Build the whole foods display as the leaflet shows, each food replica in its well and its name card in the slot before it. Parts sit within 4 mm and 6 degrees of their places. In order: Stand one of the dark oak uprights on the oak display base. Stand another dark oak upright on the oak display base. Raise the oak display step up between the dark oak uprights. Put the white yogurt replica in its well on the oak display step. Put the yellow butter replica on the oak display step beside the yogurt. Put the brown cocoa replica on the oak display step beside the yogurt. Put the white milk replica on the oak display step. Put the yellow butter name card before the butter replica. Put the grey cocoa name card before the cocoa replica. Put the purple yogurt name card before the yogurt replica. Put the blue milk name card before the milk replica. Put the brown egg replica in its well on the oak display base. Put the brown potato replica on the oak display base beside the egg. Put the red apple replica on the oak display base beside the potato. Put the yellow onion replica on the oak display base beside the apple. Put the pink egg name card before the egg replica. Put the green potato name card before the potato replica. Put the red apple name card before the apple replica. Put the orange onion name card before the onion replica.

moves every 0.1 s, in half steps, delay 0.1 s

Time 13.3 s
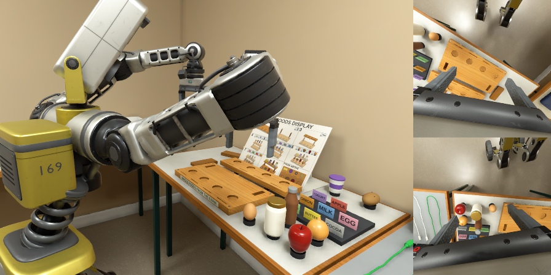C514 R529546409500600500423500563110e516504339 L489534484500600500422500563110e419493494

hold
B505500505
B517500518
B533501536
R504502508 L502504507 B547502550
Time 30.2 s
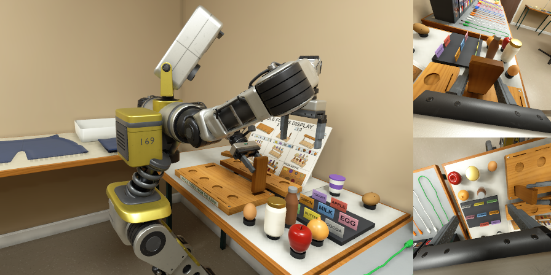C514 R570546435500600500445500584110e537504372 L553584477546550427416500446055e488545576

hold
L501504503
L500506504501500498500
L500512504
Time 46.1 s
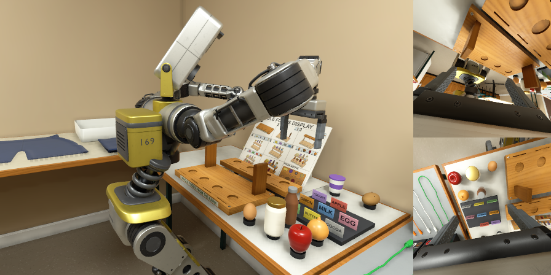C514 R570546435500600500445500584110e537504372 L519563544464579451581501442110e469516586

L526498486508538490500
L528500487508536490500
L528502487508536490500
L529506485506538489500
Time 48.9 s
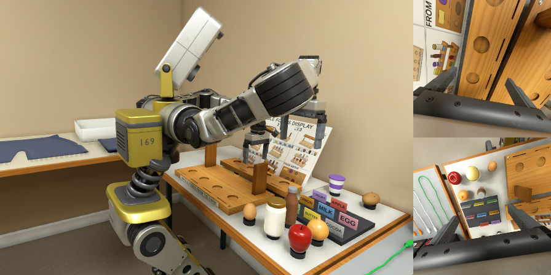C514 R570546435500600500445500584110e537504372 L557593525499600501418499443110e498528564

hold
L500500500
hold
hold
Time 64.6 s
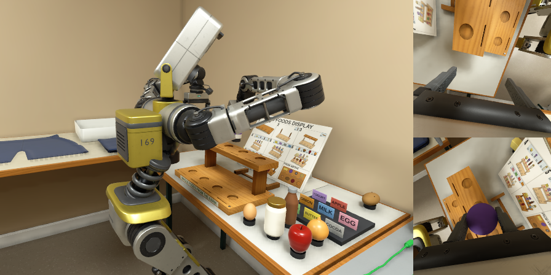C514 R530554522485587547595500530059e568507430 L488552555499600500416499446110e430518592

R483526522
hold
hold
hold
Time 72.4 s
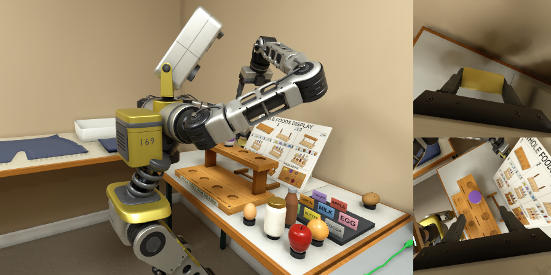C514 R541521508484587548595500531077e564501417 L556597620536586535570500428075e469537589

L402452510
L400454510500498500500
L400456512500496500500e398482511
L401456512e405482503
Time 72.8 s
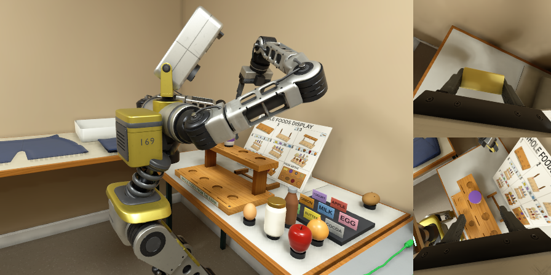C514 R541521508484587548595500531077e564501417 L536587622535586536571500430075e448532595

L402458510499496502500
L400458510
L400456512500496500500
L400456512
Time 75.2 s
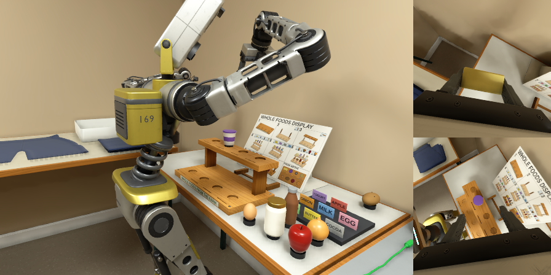C514 R541500508484587548595500531077e563482417 L487545627533587537575500434075e402517586

R500462500e500460500 L500460500e500458500
R500468500e501462498 L500468500e498460499
R500480500e501472496 L500480500e498470499
hold
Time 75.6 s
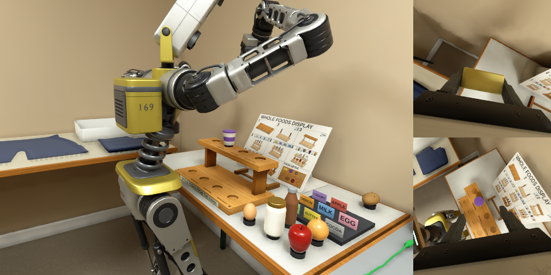C514 R541492508485587548595500531077e563474417 L487537627533587537575500434075e402509586

hold
hold
hold
hold
B497500503
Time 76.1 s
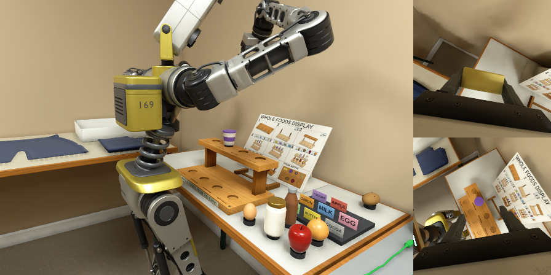C514 R541492508484587548595500531077e563472416 L487537627533587537575500434075e402507586

B490500511
B479500523
L494498498 B467499535
L493498497 B457498546
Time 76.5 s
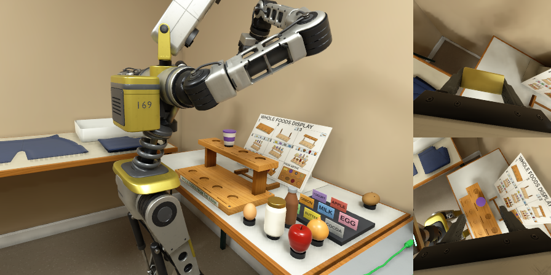C514 R537493508483587547594500534077e562472418 L479537626531587538577500436075e395507582

R496498499 B449497555
L496498499 B442497563
B436496569
L496498499500498500500 B433496573
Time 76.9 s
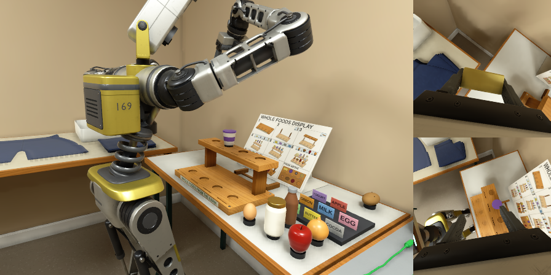C514 R513492508476587544588500548077e552472422 L437537614525587543586500449075e361507557

B432495574
B432495573
B435495571
B439496566
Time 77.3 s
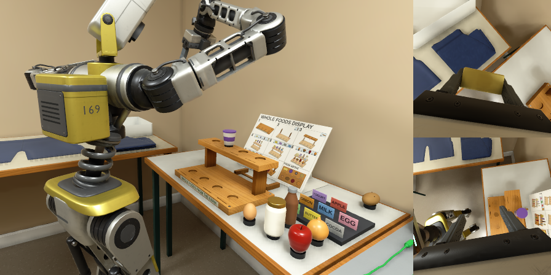C514 R480492500467587537575500566077e537472425 L383537588515587547595500469075e322507516

B446497560
L504498501 B453498551
B463498541
B473499530
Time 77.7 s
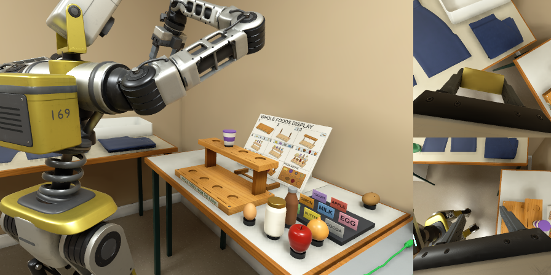C514 R455492488461587531562500578077e525472425 L344537557507587550599500487075e296507476

L505500504 B484500518
R503502503 B492500505
L503502503 B491500492
B481501480
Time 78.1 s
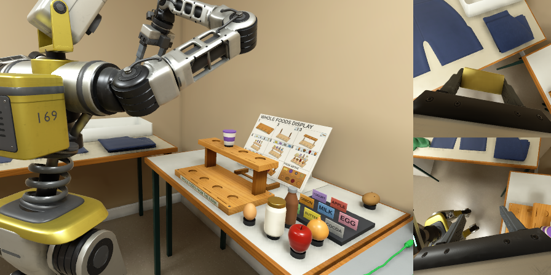C514 R447492483459587529557500582077e521472424 L332537546504587550600500493075e290507461

L501498496500502500500 B466501468
R499496491 L500496496 B454502458
B444502449
B438503443
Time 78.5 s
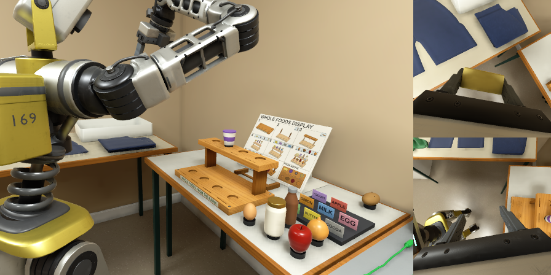C514 R450492468461587532564500577077e518472402 L341537540508587549599500483075e291507460

L501498498 B435503440
B436504440
B439504442
B444503447
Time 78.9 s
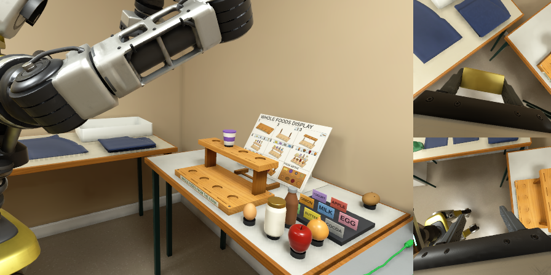C514 R450492434468586538576500564077e505472358 L355537525516587547594500467075e292507455

B452502455
L499500502 B462501464
B474501475
L499502504 B487500488
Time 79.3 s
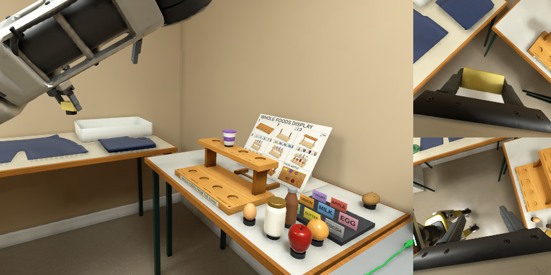C514 R445492409473586543585500553077e489472326 L363537511523587544589500454075e291507451

R500502504 L497502501 B501500494
L499502502 B513500490
B524500479
L506500502 B534499467
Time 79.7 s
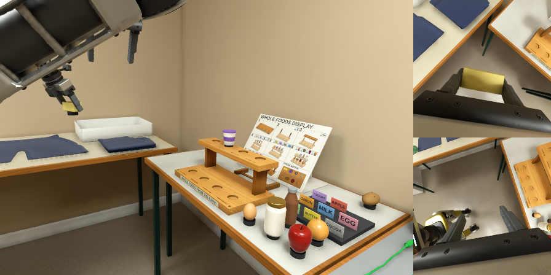C514 R445492406475587543586500550077e488472321 L367537511525587544587500451075e293507452

R504500500 B543498458
B551497450
L504500501 B558497444
B564497439
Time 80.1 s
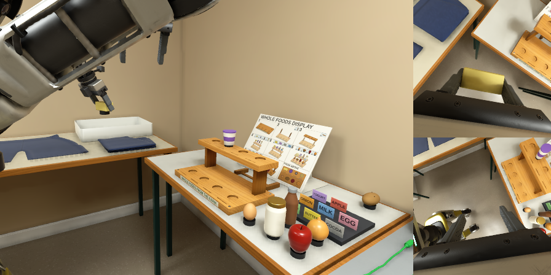C514 R465492409480587546592500540077e497472320 L399537522529587540581500441075e319507473

B567496435
B568496434
B567496434
R501500498 B565496437
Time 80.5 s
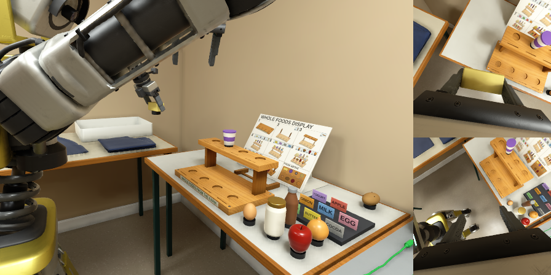C514 R496492409489587549598500522077e510472316 L453537533536587534568500427075e365507499

B562496440
L499498497 B556497446
B548498453
B539498462
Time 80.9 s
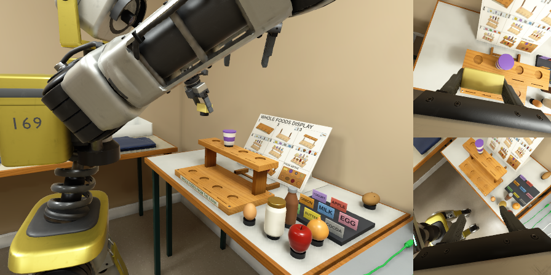C514 R526492403498587550600500504077e522472309 L505537533541587527554500416075e412507515

L496498500 B530499471
B520500481
L496498500
R495498502 L493498502
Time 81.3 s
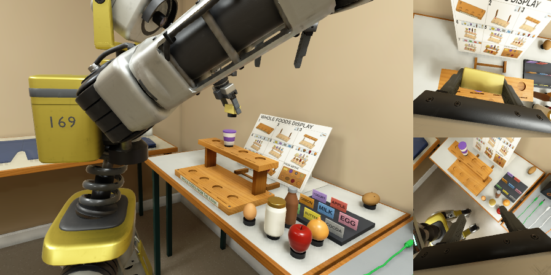C514 R540492398502587550600500495077e528472305 L532537529544587523546500411075e437507520

hold
hold
hold
hold
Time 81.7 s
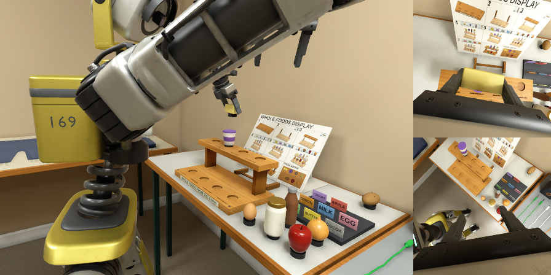C514 R539492398502587550600500495077e528472305 L531537529544587523546500411075e437507520

hold
L474498529500498500500
L449500558500496500500
L431508575500494500500
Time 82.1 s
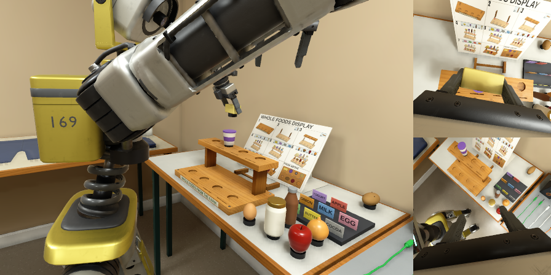C514 R540492398502587550600500495077e528472305 L530537531544587523547500412075e436508520

L431518575500494500500
L449550556500494500500
L468584535500494500500
L485602516502494501500e474512490
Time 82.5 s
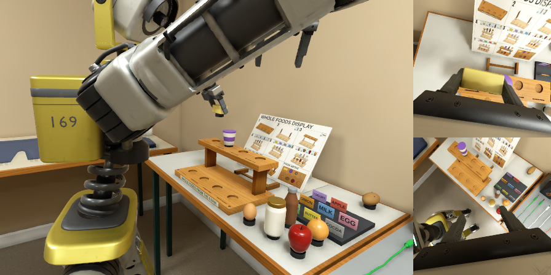C514 R540492398502587550600500495077e528472305 L516542546543587525550500414075e424512517

L494602504500494500500e485508494
L501588498500496500500e494504498
L500568500e498500499
L498538499
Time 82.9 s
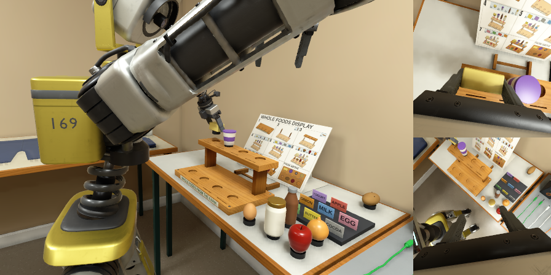C514 R540492398502587550600500495077e528473305 L514563548542587527554500416075e421514516

L498514499
hold
hold
L503502499
L503506499
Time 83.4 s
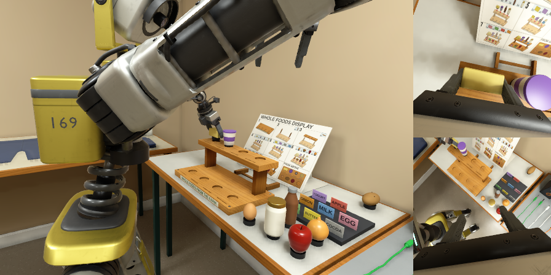C514 R540492398502587550600500495077e528472305 L514568548542587527554500416075e421514516

L502510501
L500512500
L500512500
L500512500501500498500
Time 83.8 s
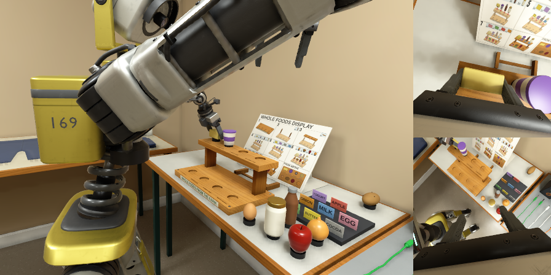C514 R540492398502587550600500495077e528472305 L515570548542587527554500416075e422514516

hold
hold
hold
L500500500500500500516
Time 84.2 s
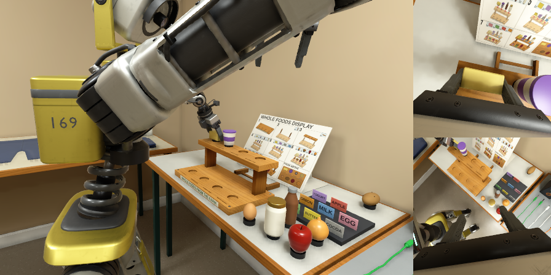C514 R540492398502587550600500495077e528472305 L515572548542586527554500416075e422514516

hold
hold
hold
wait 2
L489480494
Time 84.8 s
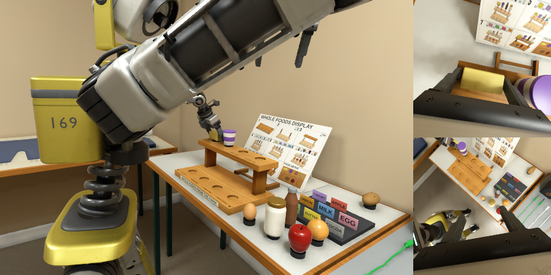C514 R540492398502587550600500495077e528472305 L515572548542586527554500416091e422514516

L478460485
L465452478
L460460470499500502500e461518479
L461476449499504504500e465520478
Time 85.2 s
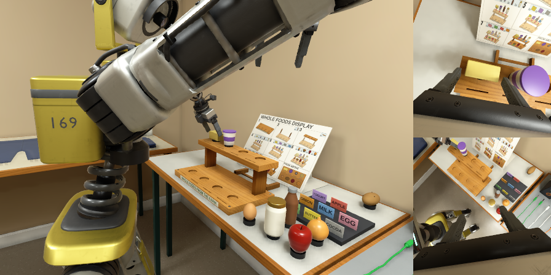C514 R540492398502587550600500495077e528472305 L509564544542586527554500416091e417515514

L471492423495506507500
L497500405495510509500
L527500399494512511500
L545502397493512512500
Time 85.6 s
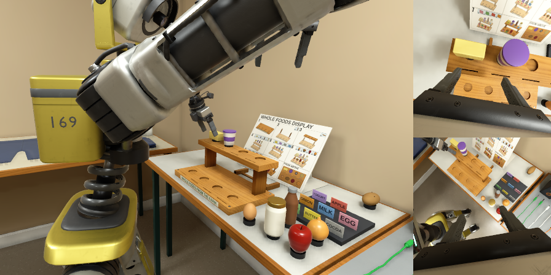C514 R540492398502587550600500495077e528472305 L506562528540589523549500413091e411517511

L549504399493512512500
L550502401494512511500
L552502402494512511500
L552502402494512511500
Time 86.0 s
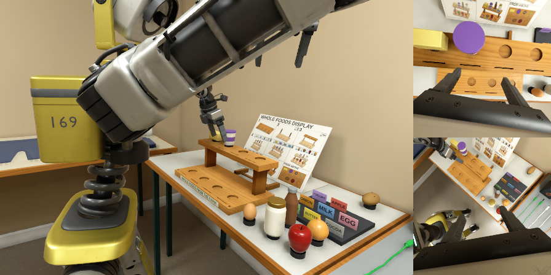C514 R540492398502587550600500495077e528472305 L516562506533593516541501409091e426511518

L552500402494514511500
L552500402496514511500e618466504
L552500402495512513500e624460493
L553500404496512511500e620464483
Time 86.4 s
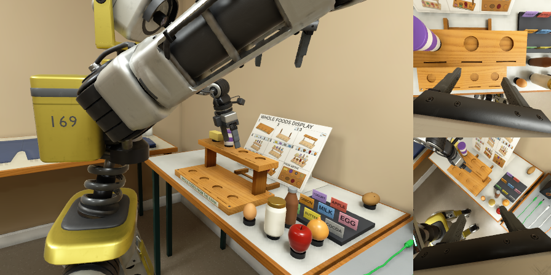C514 R540492399502587550600500495077e528472305 L527562486526596510532501405091e450505521

L551502404496512511500e617476471
L552500402496514511500e615480462
L552500402496514511500e613482448
L552500402496512511500e605484441
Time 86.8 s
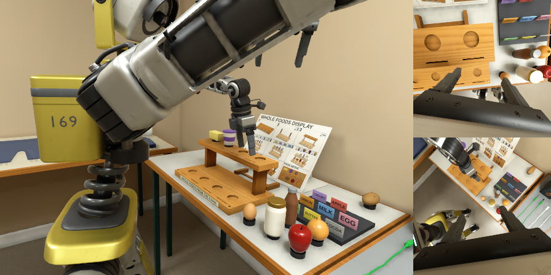C514 R540492399502587550600500495077e528472305 L538563465518598505524500403091e476499515

L551500404498512512500
L552502406498512512500
L556506408498514512500
L562510410498514512500
